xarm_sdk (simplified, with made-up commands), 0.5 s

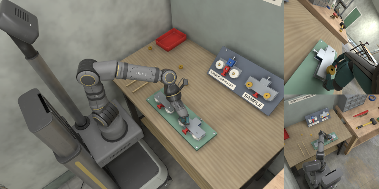R 315 -259 40, -1 1 -100, -27 -96 -1, 16, tips 14 20 90, 14 59 91, 5 37 54. Base. Camera -17 -661 891, 25 59 -77, 80 -57 -17
arm.set_servo_cartesian([314.7, -259.1, 40.5, -179.5, 0.5, -15.4])
arm.set_gripper_position(165)
arm.move_thumb(13.6, 19.8, 90.5)
arm.move_index(14.1, 58.7, 90.8)
arm.move_middle(5.5, 37.4, 54.4)
base.move(0.0, 0.0, 0.0)

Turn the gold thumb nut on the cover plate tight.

arm.set_servo_cartesian([315.4, -260.2, 42.0, -179.9, 0.1, 49.2])
arm.set_gripper_position(162)
arm.move_thumb(13.5, 19.8, 90.4)
arm.move_index(14.1, 58.7, 91.8)
arm.move_middle(5.5, 37.0, 60.8)
base.move(0.1, 0.0, 0.0)
